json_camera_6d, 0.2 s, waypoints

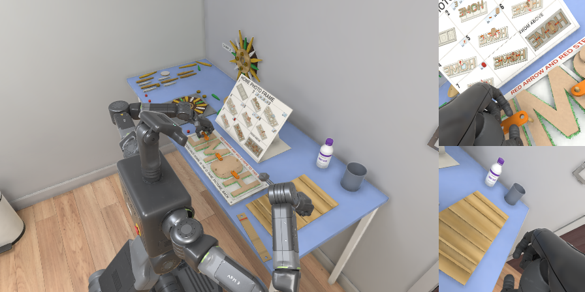R 261 241 1033, 0 75 66, 82 -37 43, 16, tips 17 25 106, 17 69 107, 6 44 74, -10 40 66, -22 40 59. L -76 -52 1579, 0 76 65, -85 34 -39, 7, tips 18 -31 107, 18 -61 109, 6 -45 62, -10 -43 56, -22 -42 51. Base. Camera 1068, 0 -75 -66
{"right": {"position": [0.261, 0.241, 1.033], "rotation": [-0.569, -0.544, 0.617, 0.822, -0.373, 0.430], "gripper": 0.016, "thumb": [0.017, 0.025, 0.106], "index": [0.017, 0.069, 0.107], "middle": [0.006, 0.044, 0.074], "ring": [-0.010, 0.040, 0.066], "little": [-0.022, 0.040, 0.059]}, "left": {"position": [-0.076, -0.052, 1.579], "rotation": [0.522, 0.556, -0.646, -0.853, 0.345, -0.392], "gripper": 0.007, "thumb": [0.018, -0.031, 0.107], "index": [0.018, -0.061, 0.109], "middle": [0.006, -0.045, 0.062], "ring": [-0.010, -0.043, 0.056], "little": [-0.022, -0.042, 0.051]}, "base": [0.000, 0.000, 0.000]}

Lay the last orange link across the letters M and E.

{"right": {"position": [0.261, 0.241, 1.033], "rotation": [-0.569, -0.545, 0.616, 0.822, -0.372, 0.431], "gripper": 0.016, "thumb": [0.017, 0.024, 0.107], "index": [0.017, 0.069, 0.107], "middle": [0.006, 0.044, 0.074], "ring": [-0.010, 0.040, 0.066], "little": [-0.021, 0.040, 0.059]}, "left": {"position": [-0.076, -0.040, 1.593], "rotation": [0.523, 0.559, -0.644, -0.852, 0.346, -0.392], "gripper": 0.000, "thumb": [0.017, -0.037, 0.103], "index": [0.020, -0.053, 0.105], "middle": [0.006, -0.045, 0.062], "ring": [-0.010, -0.043, 0.056], "little": [-0.021, -0.041, 0.051]}, "base": [0.000, 0.000, 0.000]}
